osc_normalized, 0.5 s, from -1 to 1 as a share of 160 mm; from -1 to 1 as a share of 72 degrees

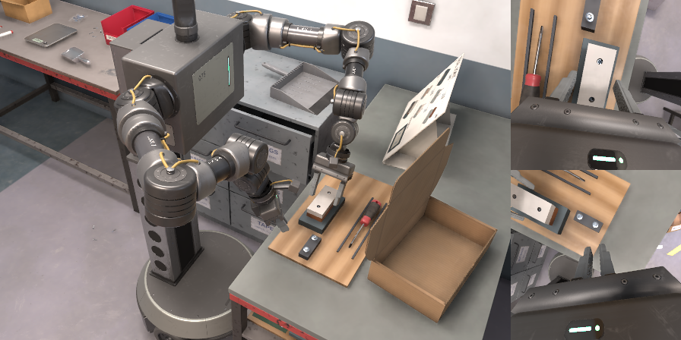R 465 -218 142, 35 23 -91, 56 -83 1, 14. L 504 -7 81, -4 -42 -91, -100 8 0, 68. Base. Camera 814 -1037 1114, -35 66 -66, 88 47 0

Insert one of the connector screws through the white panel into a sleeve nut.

[0.157, 0.224, -0.085, -0.090, 0.042, 0.243, 0.75, -0.020, 0.416, 0.190, 0.000, -0.002, 0.239, -0.23, 0.000, 0.000, 0.000]
